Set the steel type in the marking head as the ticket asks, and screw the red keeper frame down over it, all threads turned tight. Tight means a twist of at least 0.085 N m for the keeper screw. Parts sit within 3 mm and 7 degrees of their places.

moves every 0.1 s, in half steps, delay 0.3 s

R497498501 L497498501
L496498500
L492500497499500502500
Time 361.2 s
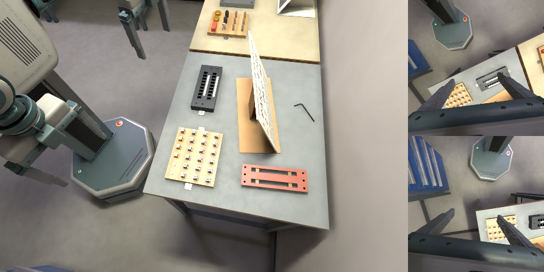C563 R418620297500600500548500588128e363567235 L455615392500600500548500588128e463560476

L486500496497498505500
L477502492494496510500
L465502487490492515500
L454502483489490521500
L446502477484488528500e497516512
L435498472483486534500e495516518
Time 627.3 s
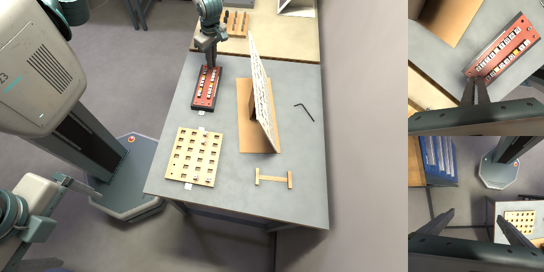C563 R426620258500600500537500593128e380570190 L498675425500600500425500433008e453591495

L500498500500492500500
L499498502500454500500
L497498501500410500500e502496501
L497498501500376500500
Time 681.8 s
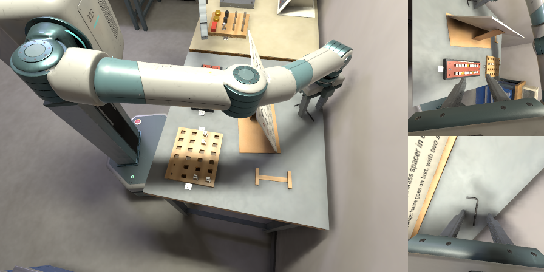C563 R594682367510599494594492534066e514599329 L493637423504570429504429430060e455603547

R408384491
R408404491
R420426492e486450444
R445456493
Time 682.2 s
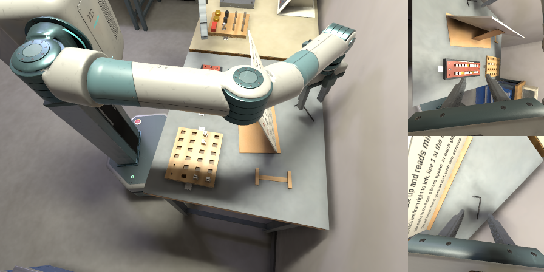C563 R588667367511599494594491534071e514589318 L492637423504570429504429430060e455603547

hold
hold
R494496498
hold
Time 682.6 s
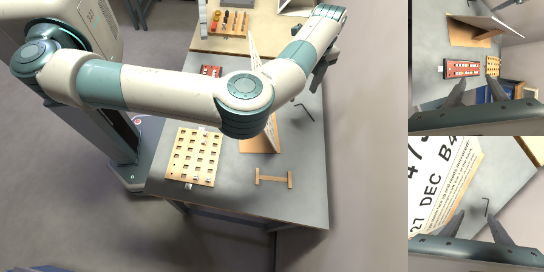C563 R576654366512599494593491534071e511580306 L492637423504570429504429430060e455603547

hold
hold
hold
hold
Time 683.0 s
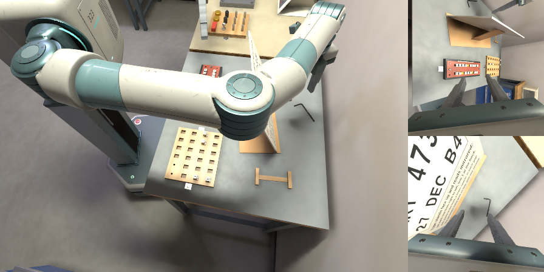C563 R574653366511599494594492534071e511580305 L493637423504570429504429430060e455603547

hold
hold
hold
hold
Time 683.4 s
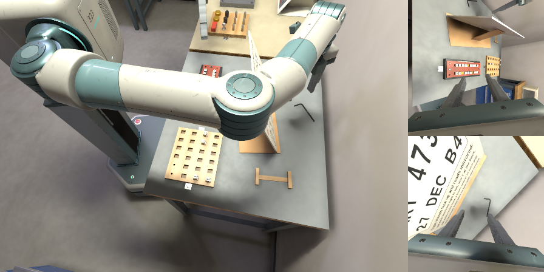C563 R574653366511599494594492534071e511580305 L492637423504570429504429430060e455603547

hold
hold
hold
hold
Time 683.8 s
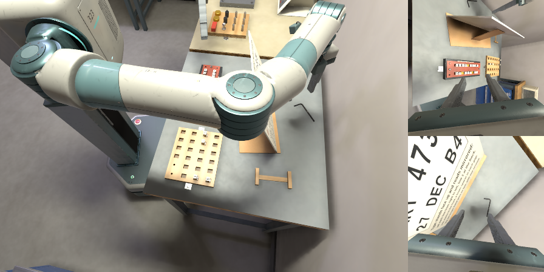C563 R574653366511599494594492534071e511580305 L492637423504570429504429430060e455603547

done
